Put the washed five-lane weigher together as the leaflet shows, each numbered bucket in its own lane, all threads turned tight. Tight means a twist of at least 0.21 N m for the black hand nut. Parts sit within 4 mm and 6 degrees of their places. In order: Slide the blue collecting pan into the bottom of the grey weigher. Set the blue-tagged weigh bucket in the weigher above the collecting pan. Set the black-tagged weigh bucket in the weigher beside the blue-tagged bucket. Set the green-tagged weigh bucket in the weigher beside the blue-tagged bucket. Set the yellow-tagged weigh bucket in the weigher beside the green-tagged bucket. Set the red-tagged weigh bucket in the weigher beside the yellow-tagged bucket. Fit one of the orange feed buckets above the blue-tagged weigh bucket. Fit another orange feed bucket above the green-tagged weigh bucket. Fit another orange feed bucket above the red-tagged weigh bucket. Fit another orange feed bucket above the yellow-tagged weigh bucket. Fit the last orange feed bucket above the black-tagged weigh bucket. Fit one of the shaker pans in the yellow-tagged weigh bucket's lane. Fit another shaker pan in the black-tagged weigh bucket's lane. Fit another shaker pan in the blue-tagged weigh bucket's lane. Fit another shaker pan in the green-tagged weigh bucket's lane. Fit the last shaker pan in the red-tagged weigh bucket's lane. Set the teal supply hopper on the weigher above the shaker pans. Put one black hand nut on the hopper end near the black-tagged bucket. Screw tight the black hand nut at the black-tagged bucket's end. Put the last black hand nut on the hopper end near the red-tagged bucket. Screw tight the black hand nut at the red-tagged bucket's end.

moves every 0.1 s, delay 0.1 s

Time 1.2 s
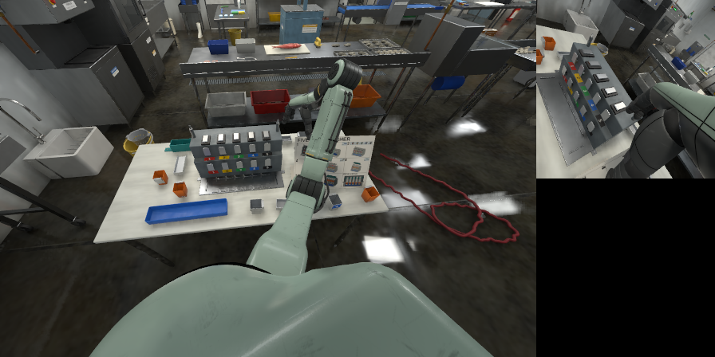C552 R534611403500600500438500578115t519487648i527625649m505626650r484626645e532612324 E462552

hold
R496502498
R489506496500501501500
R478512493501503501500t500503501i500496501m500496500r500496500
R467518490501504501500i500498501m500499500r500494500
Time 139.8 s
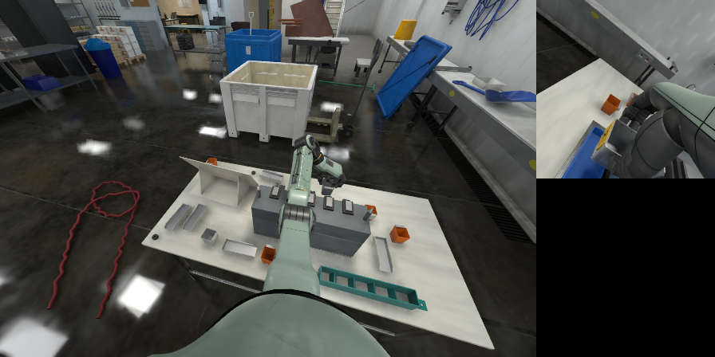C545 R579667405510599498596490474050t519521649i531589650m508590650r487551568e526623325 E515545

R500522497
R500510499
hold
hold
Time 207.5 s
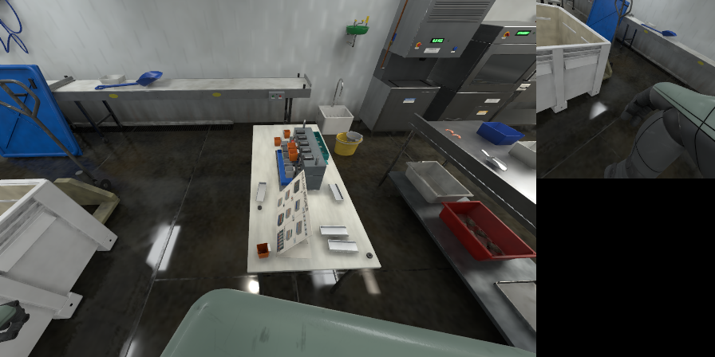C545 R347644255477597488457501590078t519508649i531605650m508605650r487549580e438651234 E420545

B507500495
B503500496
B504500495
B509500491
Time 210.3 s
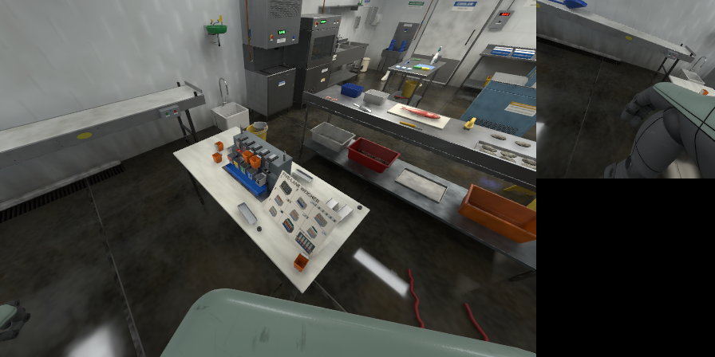C545 R347644256477597488457501590078t519508649i531605650m508605650r487549580e440651233 E420545

B550498462
B546498466
B543498468
B539498472
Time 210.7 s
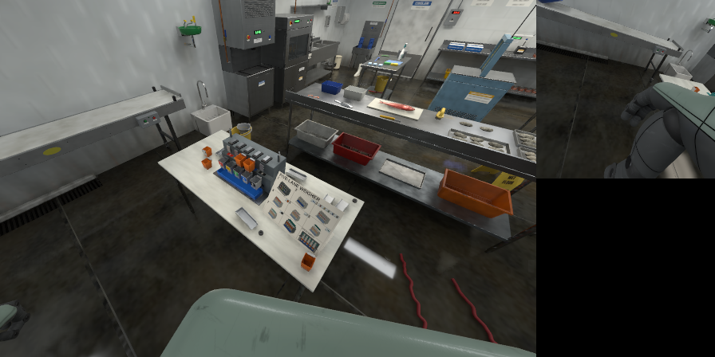C545 R347644256477597488457501590078t519508649i531605650m508605650r487549580e440651233 E420545

B533499477
B528499481
B524499484
R502499498 B519499488
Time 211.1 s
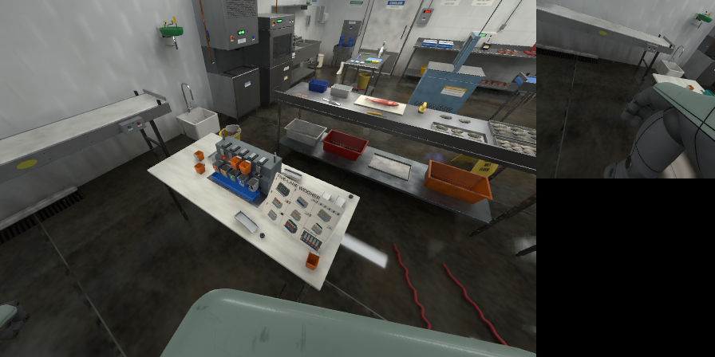C545 R347644256477597488457501590078t519508649i531605650m508605650r487549580e439651233 E420545

B513499492
R501499499 B508499495
hold
hold
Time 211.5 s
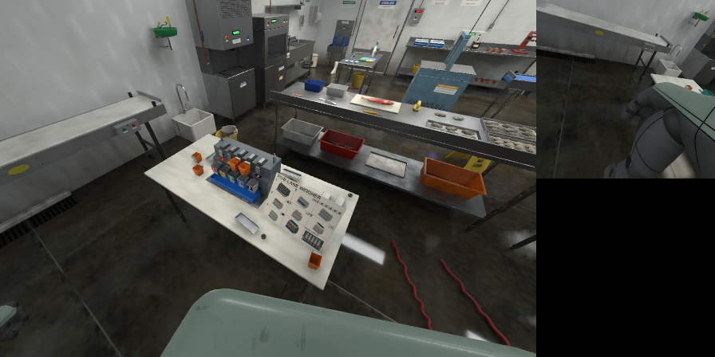C545 R347644255477597488457501590078t519508649i531605650m508605650r487549580e438651234 E420545

hold
hold
hold
hold
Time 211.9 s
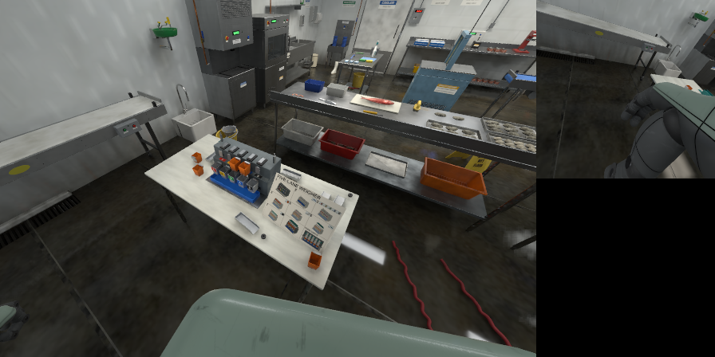C545 R347644255477597488457501590078t519508649i531605650m508605650r487549580e437651234 E420545

hold
hold
B500500500
B501500499
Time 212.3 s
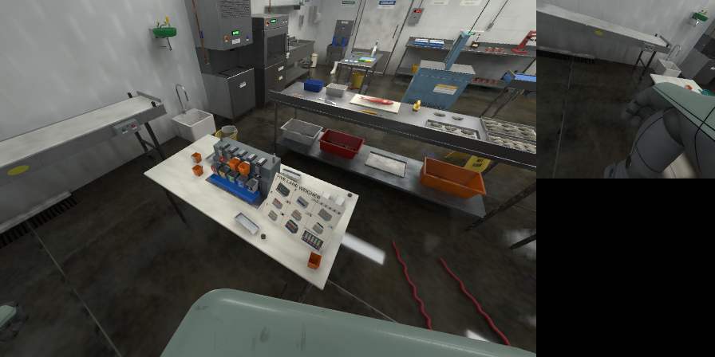C545 R347644255477597488457501590078t519508649i531605650m508605650r487549580e437651234 E420545

B504500496
B509500491
B514500488
B518500485
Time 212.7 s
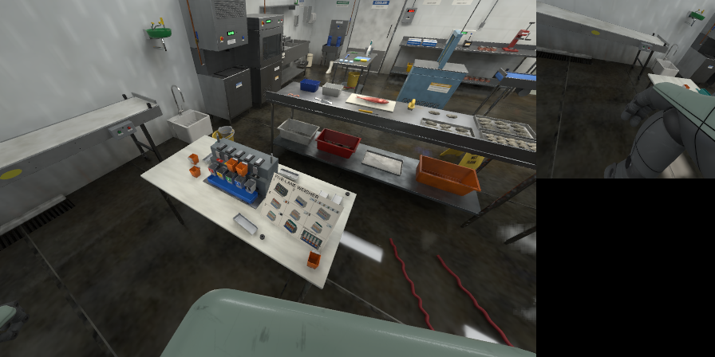C545 R347644255477597489457501590078t519508649i531605650m508605650r487549580e437651234 E420545

B522500482
B526500478
R500500501 B530500474
B534500469
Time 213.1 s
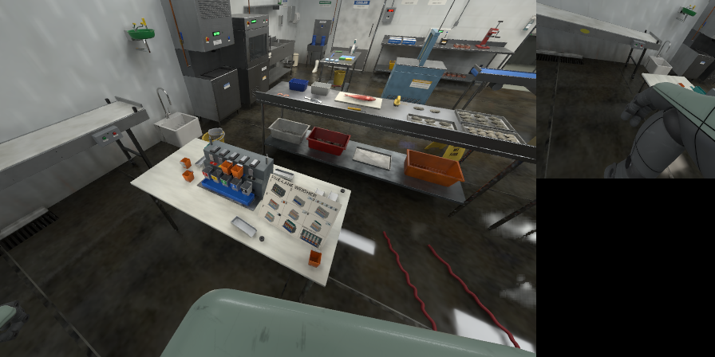C545 R347644255477597488457501590078t519508649i531605650m508605650r487549580e438651233 E420545

B538499464
B542499459
B545499456
B548499452
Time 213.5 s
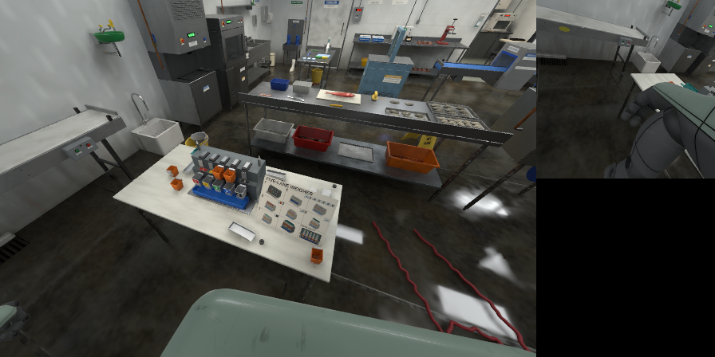C545 R347644255477597488457501590078t519508649i531605650m508605650r487549580e439651233 E420545

R500500501 B551498448
B554498444
B556498442
B558497439
